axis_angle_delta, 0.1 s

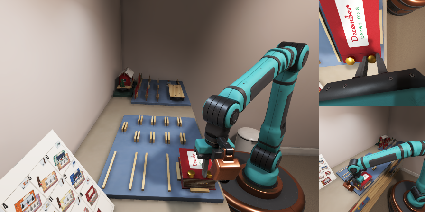R 460 -506 81, 0 0 -100, -2 100 0, 24. Base. Camera 969 -741 532, -92 10 -38, 9 99 5

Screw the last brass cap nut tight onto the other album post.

position: 0.0 0.0 0.1; rotation: -0.01 0.00 -1.00 34.0; gripper: 1.8
base: 0.0 0.0 0.0
